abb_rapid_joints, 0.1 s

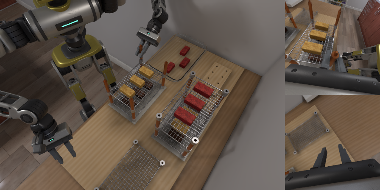R joints 111 49 -117 98 -104 59 59, 566 -255 187, 50 -4 -87, -8 -100 0, 36. L joints 79 105 -91 134 -45 46 -68, 301 230 199, 26 -78 -57, -95 -31 0, 15. Torso joints 396. Base. Camera 840 -101 828, -44 28 -85, 56 83 -1
T_ROB_R: MoveAbsJ [111.1,48.5,-117.3,98.3,-103.8,59.4,59.4], vmax, fine, tool0;
T_ROB_R: g_MoveTo 35.9;
T_ROB_L: MoveAbsJ [78.9,105.4,-90.6,134.3,-45.0,45.7,-67.9], vmax, fine, tool0;
T_ROB_L: g_MoveTo 14.6;
Set_torso [395.6];
Set_base [0.0,0.0,0.0];

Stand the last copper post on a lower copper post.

T_ROB_L: MoveAbsJ [78.5,105.2,-91.4,133.9,-44.8,45.6,-69.4], vmax, fine, tool0;
T_ROB_L: g_MoveTo 0.0;
